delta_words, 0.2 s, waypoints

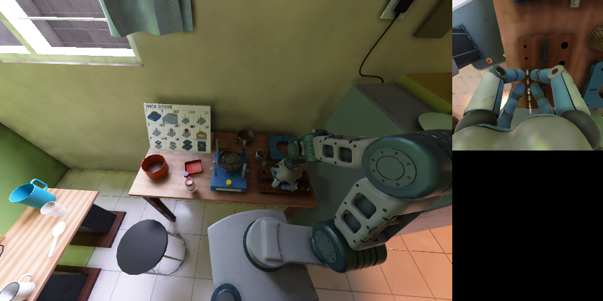R 254 668 326, 0 100 0, 80 0 60, 22, tips 0 -21 158, 20 0 157, 0 21 157, -21 0 157. Base. Head -11 52. Camera 771, 0 79 61, 100 0 0

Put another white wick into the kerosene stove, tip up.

R right 2 down 18 near 2 tipaway 0 open 1t500500499i500500500m500500500r499500500 B500500500 E501500
